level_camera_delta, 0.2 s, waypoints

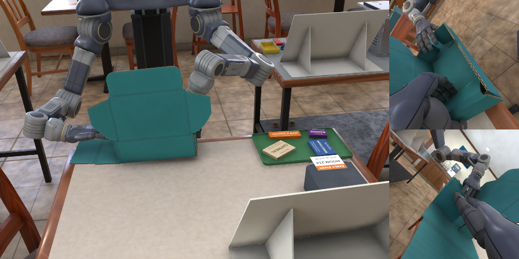R -293 675 1053, 57 82 -10, 82 -56 10, 30, tips 56 103 75, 26 143 98, 4 153 102, -17 145 97, -39 124 85. L -47 628 1050, 18 97 -16, 98 -17 9, 51, tips 15 -13 124, 21 -78 125, 4 -80 125, -13 -77 122, -27 -79 109. Base. Camera 1428, -2 50 87, 100 4 0

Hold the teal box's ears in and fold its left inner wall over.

R502510500504500504498t496502499i501500499l497493506 L498501500500501500487t500496499i500498500m500498500r500500500l500500500 B500500500
